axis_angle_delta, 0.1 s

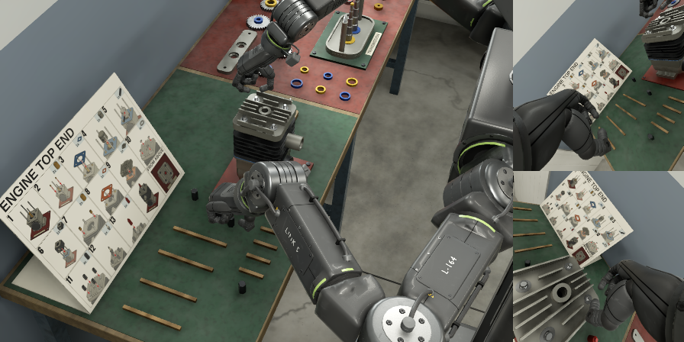R 569 -86 1036, -9 -3 -100, 93 35 -10, 10, tips 14 23 90, 14 55 92, 6 36 62, -8 33 54, -18 33 49. L 453 290 1072, 0 0 -100, -97 26 0, 11, tips 14 -23 91, 14 -56 92, 5 -36 62, -8 -34 55, -18 -33 50. Base. Camera 150 930 1954, 26 -63 -73, -92 -38 1

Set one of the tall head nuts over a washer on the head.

right position: 0.0 0.1 0.8; gripper: 1.0; thumb: 0.0 0.0 0.0; index: 0.0 0.0 -0.1; middle: 0.0 0.0 0.0; ring: 0.0 0.1 0.1; little: 0.1 0.0 0.0
left position: 0.0 0.0 0.0; gripper: 1.1; thumb: 0.0 0.0 0.0; index: 0.0 0.0 0.0; middle: 0.0 0.0 -0.1; ring: 0.0 0.0 0.0; little: 0.0 0.0 0.0
base: 0.0 0.0 0.0
